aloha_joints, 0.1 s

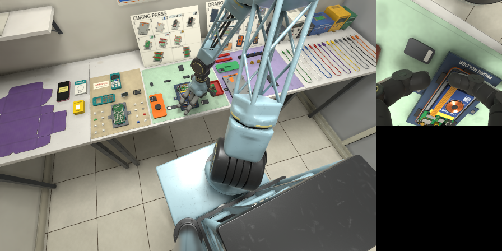R joints 38 34 27 134 -47 19 -79, 515 -107 37, 4 1 -100, -32 95 0, 24, tips 0 -24 158, 30 125 157, 0 23 163, -30 124 158. Torso joints 502. Base. Camera -2 178 831, 42 -18 -89, -39 -92 0
[0.657, 0.592, 0.470, 2.335, -0.812, 0.326, -1.374, 0.16, 0.000, -0.024, 0.158, 0.030, 0.125, 0.157, 0.000, 0.023, 0.163, -0.030, 0.124, 0.158, 0.502, 0.000, 0.000, 0.000]

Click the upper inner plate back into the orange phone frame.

[0.818, 0.622, 0.585, 2.346, -0.897, 0.332, -1.675, 0.15, 0.000, -0.025, 0.158, 0.030, 0.125, 0.157, 0.000, 0.022, 0.161, -0.030, 0.125, 0.157, 0.502, 0.000, 0.000, 0.000]
